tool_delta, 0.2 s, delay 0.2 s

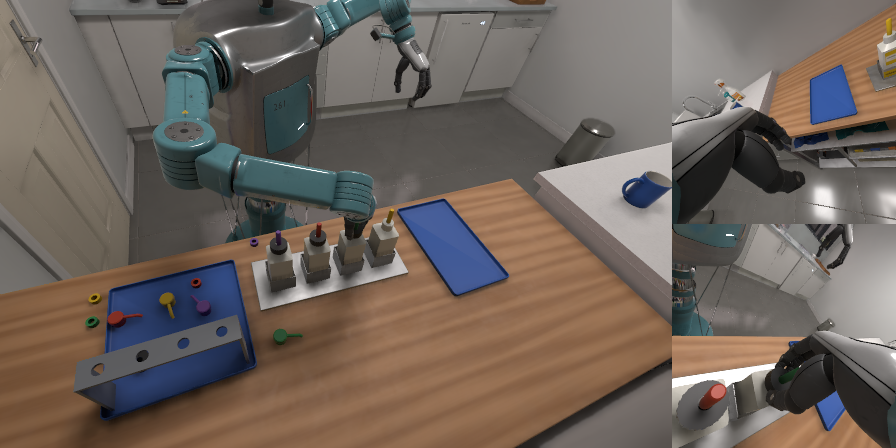R 98 557 482, -1 100 -1, 50 1 86, 30, tips 15 24 124, 24 69 125, 6 69 125. L 259 432 933, 0 100 0, -82 0 58, 46, tips 15 -16 124, 23 -77 125, 6 -77 126. Base. Camera 710, 7 75 66, 100 -10 0

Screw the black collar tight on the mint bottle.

R501499500500501588484t503532488i498484495m499484494 L501501500500500500499t500500500i500500500m500500500 B500500500
